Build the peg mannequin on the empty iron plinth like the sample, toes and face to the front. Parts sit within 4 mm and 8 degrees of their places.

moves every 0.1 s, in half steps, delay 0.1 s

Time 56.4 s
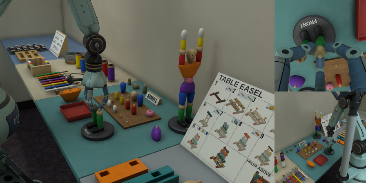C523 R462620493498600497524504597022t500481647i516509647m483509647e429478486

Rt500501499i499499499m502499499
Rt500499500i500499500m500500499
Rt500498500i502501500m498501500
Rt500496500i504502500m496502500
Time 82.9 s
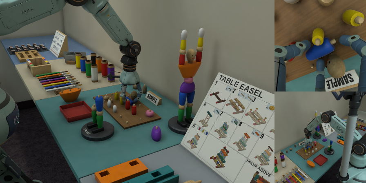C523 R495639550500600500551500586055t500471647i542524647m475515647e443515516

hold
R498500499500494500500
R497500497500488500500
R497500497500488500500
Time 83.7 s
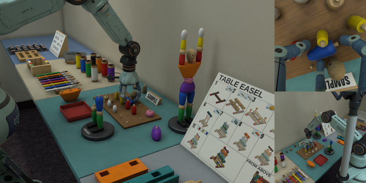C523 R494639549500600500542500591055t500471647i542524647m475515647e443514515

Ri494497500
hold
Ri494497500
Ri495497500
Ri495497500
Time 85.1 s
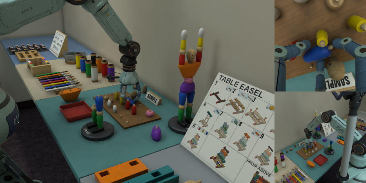C523 R494639549500600500542500591045t500471647i530517647m475515647e443514515

Ri496498500
Ri496498500
Ri496498499
hold
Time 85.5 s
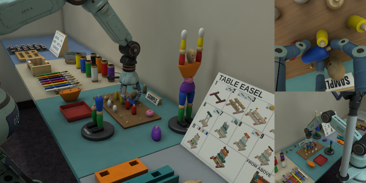C523 R494639549500600500542500591042t500471647i526515647m475515647e443514515

hold
Ri499499500
Ri498498501
Ri498498501
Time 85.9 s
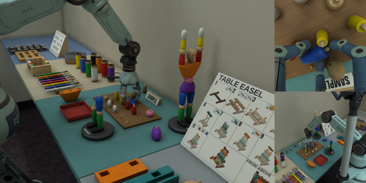C523 R494639549500600500542500591041t500471647i524514646m475515647e443514515

Ri497499501
Ri497499500
Ri497498500
Ri496498500
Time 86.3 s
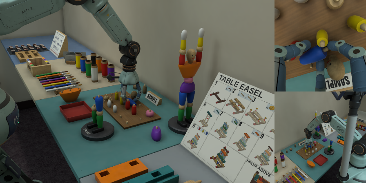C523 R494639549500600500542500591039t500471647i521512648m475515647e443514515

Ri496498500
Ri496498499
Ri497498499
hold
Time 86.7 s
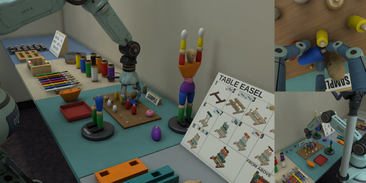C523 R494639549500600500542500591035t500471647i517510647m475515647e443514515

hold
hold
Ri503501500
hold
hold
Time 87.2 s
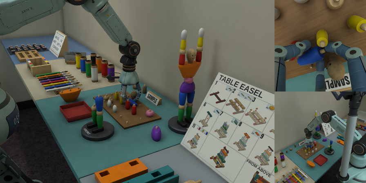C523 R494639549500600500542500591035t500471647i517509647m475515647e443514515

Ri502502500
Ri502502499
Ri502502499
Ri503502500
Ri504502500
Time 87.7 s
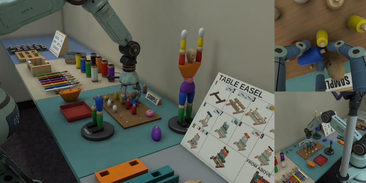C523 R494639549500600500542500591037t500471647i519511646m475515647e443514515

Ri504502500
Ri504502500
Ri504502501
hold
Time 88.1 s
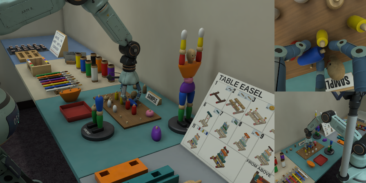C523 R494639549500600500542500591041t500471647i523514646m475515647e443514515

hold
R500500500500496500500
R499500502500492500500
hold
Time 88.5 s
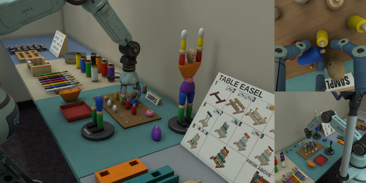C523 R494639549500600500541500591043t500471647i526515647m475515647e443514515

hold
hold
Rt500502501m501499501
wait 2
Rt500502501m502499501
Rt500502501
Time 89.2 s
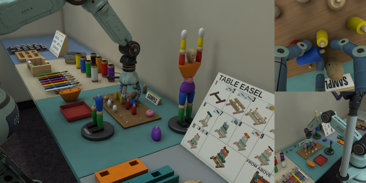C523 R494639549500600500538500592041t500473648i526515647m476514647e443514516

hold
Rt500502501
Rt500502500m502499500
Rt500502500
